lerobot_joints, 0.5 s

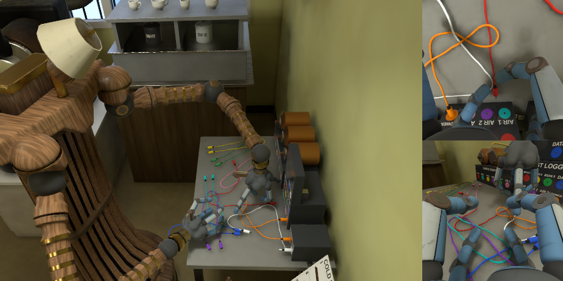R joints 58 59 -125 115 -100 -12 -79, 570 88 96, 41 91 -6, 63 -33 -71, 76, tips 0 -48 179, 47 0 179, 0 47 179, -47 0 178. L joints 43 85 -103 90 85 -76 16, 735 248 57, 0 0 -100, -85 53 0, 20, tips 0 20 163, 145 0 158, 0 -20 162, -142 0 161. Torso joints 351. Base. Camera 921 -841 1328, -27 72 -64, 95 32 -5
{"right_j1.pos": 58.1, "right_j2.pos": 58.9, "right_j3.pos": -125.3, "right_j4.pos": 115.2, "right_j5.pos": -99.7, "right_j6.pos": -12.0, "right_j7.pos": -78.8, "right_grip.pos": 39, "right_thumb_x.pos": 0.0, "right_thumb_y.pos": -47.9, "right_thumb_z.pos": 178.8, "right_index_x.pos": 47.4, "right_index_y.pos": -0.3, "right_index_z.pos": 178.8, "right_middle_x.pos": 0.2, "right_middle_y.pos": 47.2, "right_middle_z.pos": 178.7, "right_ring_x.pos": -47.2, "right_ring_y.pos": 0.1, "right_ring_z.pos": 178.5, "left_j1.pos": 43.4, "left_j2.pos": 85.3, "left_j3.pos": -103.5, "left_j4.pos": 90.3, "left_j5.pos": 84.8, "left_j6.pos": -76.5, "left_j7.pos": 15.9, "left_grip.pos": 10, "left_thumb_x.pos": 0.0, "left_thumb_y.pos": 19.6, "left_thumb_z.pos": 162.6, "left_index_x.pos": 144.9, "left_index_y.pos": 0.0, "left_index_z.pos": 158.4, "left_middle_x.pos": 0.1, "left_middle_y.pos": -20.2, "left_middle_z.pos": 162.3, "left_ring_x.pos": -142.4, "left_ring_y.pos": 0.1, "left_ring_z.pos": 160.8, "t1.pos": 350.7, "forward.pos": 0.0, "left.pos": 0.0, "turn_left.pos": 0.0}

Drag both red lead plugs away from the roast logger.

{"right_j1.pos": 58.1, "right_j2.pos": 58.9, "right_j3.pos": -125.4, "right_j4.pos": 115.2, "right_j5.pos": -99.8, "right_j6.pos": -12.1, "right_j7.pos": -78.7, "right_grip.pos": 39, "right_thumb_x.pos": 0.0, "right_thumb_y.pos": -48.2, "right_thumb_z.pos": 178.3, "right_index_x.pos": 47.7, "right_index_y.pos": -0.3, "right_index_z.pos": 178.9, "right_middle_x.pos": 0.3, "right_middle_y.pos": 47.6, "right_middle_z.pos": 178.7, "right_ring_x.pos": -47.6, "right_ring_y.pos": 0.2, "right_ring_z.pos": 178.9, "left_j1.pos": 43.4, "left_j2.pos": 82.1, "left_j3.pos": -106.3, "left_j4.pos": 89.9, "left_j5.pos": 81.6, "left_j6.pos": -73.9, "left_j7.pos": 20.4, "left_grip.pos": 5, "left_thumb_x.pos": 0.0, "left_thumb_y.pos": 13.6, "left_thumb_z.pos": 159.6, "left_index_x.pos": 141.7, "left_index_y.pos": 0.0, "left_index_z.pos": 161.1, "left_middle_x.pos": 0.1, "left_middle_y.pos": -12.3, "left_middle_z.pos": 158.4, "left_ring_x.pos": -143.6, "left_ring_y.pos": 0.1, "left_ring_z.pos": 159.4, "t1.pos": 351.2, "forward.pos": -0.1, "left.pos": -0.1, "turn_left.pos": 0.0}
